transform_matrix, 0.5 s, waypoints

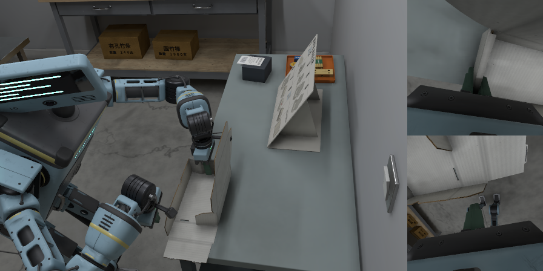R 439 -155 856, -4 32 -95, -6 -95 -32, 0. L 549 112 820, 7 -1 -100, -2 -100 0, 9. Base. Camera 854 -910 1832, -23 75 -62, 97 21 -10
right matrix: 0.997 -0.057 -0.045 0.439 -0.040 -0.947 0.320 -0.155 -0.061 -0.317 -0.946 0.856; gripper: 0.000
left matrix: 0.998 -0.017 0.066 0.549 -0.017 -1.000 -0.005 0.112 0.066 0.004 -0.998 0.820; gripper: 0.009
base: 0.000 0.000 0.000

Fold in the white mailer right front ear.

right matrix: 0.997 -0.058 -0.048 0.490 -0.039 -0.946 0.320 -0.151 -0.064 -0.318 -0.946 0.844
left matrix: 0.998 -0.014 0.065 0.549 -0.014 -1.000 -0.002 0.111 0.065 0.001 -0.998 0.816; gripper: 0.000
